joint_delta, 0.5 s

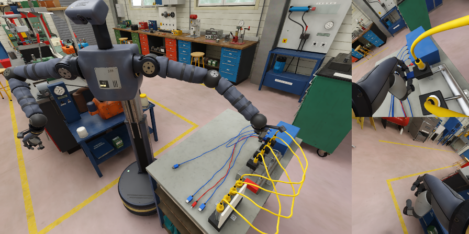R joints -13 87 -34 126 29 -81 152, 288 -484 121, 11 4 -99, -4 -100 -4, 17, tips 17 25 106, 17 69 108, 6 43 74, -10 40 66, -21 40 59. L joints 6 79 -36 44 64 -68 119, 201 844 128, 6 9 -99, 82 -57 0, 0, tips 16 -38 106, 18 -64 109, 5 -32 85, -10 -43 56, -22 -42 51. Torso joints 894. Base. Camera 901 411 807, -81 -7 -59, -5 100 -4

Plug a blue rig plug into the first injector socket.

R506489504499501486489500t500500500i500500500m500500500r500500500l500500500 L575462504436442489456500t507474478i508535473m500500500r500500500l500500500
